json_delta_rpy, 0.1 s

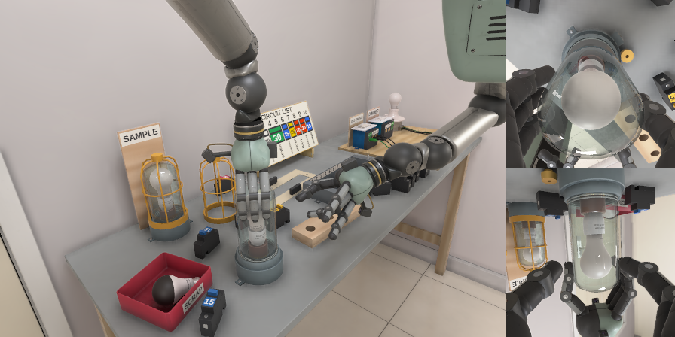R 346 117 149, 61 71 -34, -76 65 -1, 57, tips 0 -38 145, 23 100 131, 0 36 146, -23 99 132. L 422 215 176, 0 1 -100, 66 -75 -1, 81, tips 0 51 145, 23 -42 147, 0 -49 146, -23 -44 147. Base. Camera 34 656 494, 61 -70 -38, -77 -63 -6

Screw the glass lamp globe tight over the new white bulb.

{"left": {"position": {"x": 0.1, "y": 0.7, "z": 0.0}, "rotation": {"roll": 0.3, "pitch": -0.3, "yaw": -11.7}, "grip": 0.53}}
